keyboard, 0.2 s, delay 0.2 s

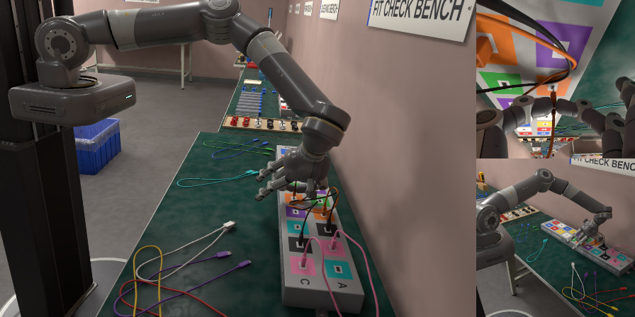R 181 451 859, -6 85 53, -100 -6 -1, 3, tips 0 -16 158, 30 94 177, 0 10 160, -30 94 177. Base. Camera 1280, 2 39 92, 100 -6 0

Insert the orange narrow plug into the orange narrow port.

> f3 x3
